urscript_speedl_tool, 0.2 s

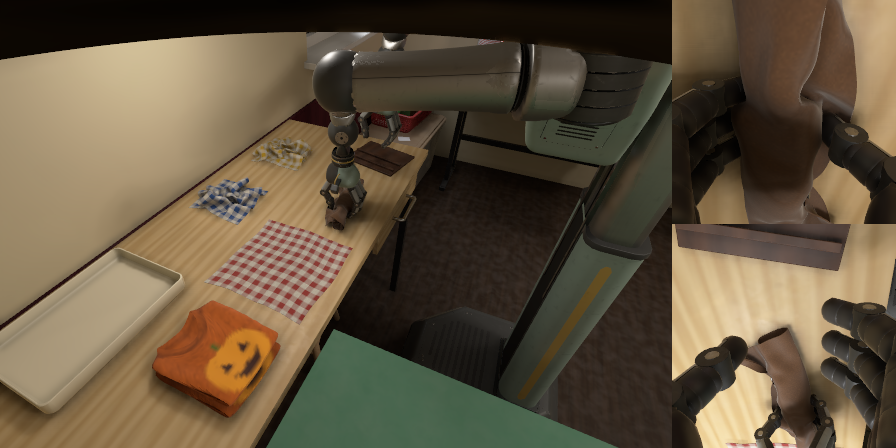R 128 525 1049, -8 100 5, 89 9 -45, 50, tips 0 -34 145, 23 33 147, 0 33 147, -23 33 147. L 23 649 857, 1 100 0, -94 1 33, 48, tips 0 30 144, 23 -26 146, 0 -35 147, -23 -32 146. Base. Camera 1446, 0 64 77, 100 -1 0

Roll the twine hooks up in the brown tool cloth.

speedl(in_tool([0.000, 0.000, 0.000, 0.00, 0.00, 0.00]), a=5) # right
rq_move(153) # right
set_thumb([0.000, 0.000, 0.000]) # right
set_index([0.000, 0.000, 0.000]) # right
set_middle([0.000, 0.000, 0.000]) # right
set_ring([0.000, 0.000, 0.000]) # right
speedl(in_tool([0.000, 0.000, 0.000, 0.00, 0.00, 0.00]), a=5) # left
rq_move(188) # left
set_thumb([0.000, 0.000, 0.000]) # left
set_index([0.000, 0.000, 0.000]) # left
set_middle([0.000, 0.000, 0.000]) # left
set_ring([0.000, 0.000, 0.000]) # left
set_base([0.000, 0.000, 0.00])
